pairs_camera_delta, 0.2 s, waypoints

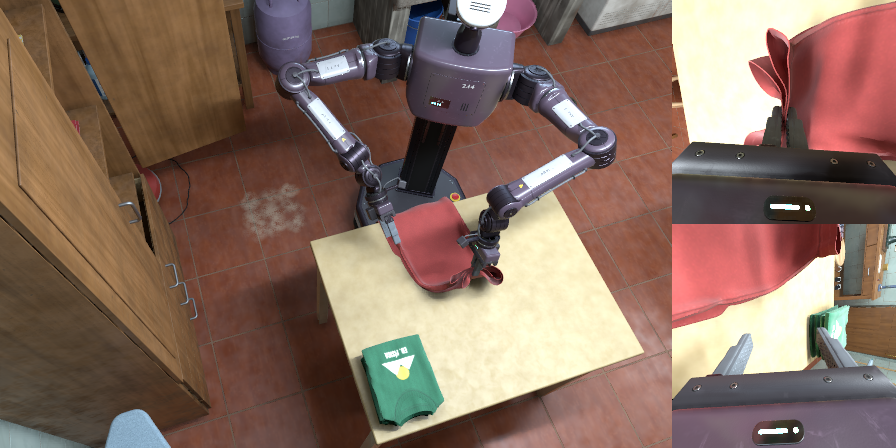R 175 39 1755, 37 89 27, 21 21 -96, 80. L 427 143 1729, -10 74 66, -28 -66 70, 6. Base. Camera 2505, 3 -46 -89

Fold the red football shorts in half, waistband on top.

R: position x=+0 y=-3 z=+0 rotation rx=-0.1 ry=+0.0 rz=+0.0 | L: position x=+0 y=-3 z=-1 rotation rx=-0.3 ry=+0.1 rz=+0.0 grip=-2 | base forward=-27 left=-15 turn_left=+0.0
